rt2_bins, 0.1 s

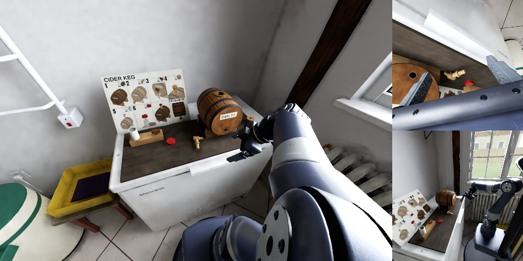R 338 -63 105, 37 39 -84, -86 48 -15, 103. Base. Head -10 42. Camera 22 139 505, 73 -12 -67, -17 -99 0

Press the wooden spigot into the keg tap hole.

0 132 136 128 120 131 133 16 128 128 128 128 128
